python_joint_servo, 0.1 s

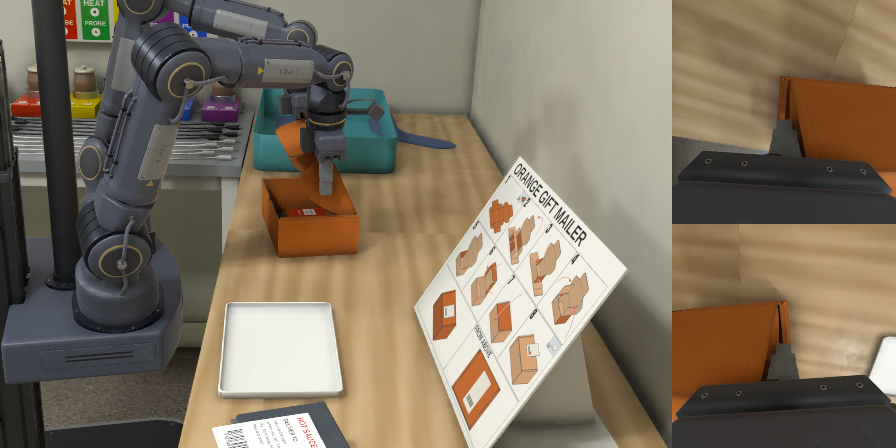R joints -8 17 17 92 -19 77 31, 434 -123 135, 4 10 -99, -2 -99 -10, 0. L joints -50 21 -36 90 -2 74 15, 439 106 136, 4 -11 -99, -2 -99 10, 0. Torso joints 342. Base. Camera 83 -1623 677, 22 90 -37, 97 -23 3
right.servo_j([-0.144, 0.290, 0.290, 1.601, -0.333, 1.341, 0.533])
right.gripper.move(0.000)
left.servo_j([-0.874, 0.369, -0.622, 1.569, -0.034, 1.300, 0.268])
left.gripper.move(0.000)
torso.move(0.342)
base.move(0.000, 0.000, 0.000)

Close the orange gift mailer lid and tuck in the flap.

right.servo_j([-0.140, 0.253, 0.290, 1.705, -0.326, 1.278, 0.547])
left.servo_j([-0.899, 0.337, -0.622, 1.666, -0.052, 1.248, 0.297])
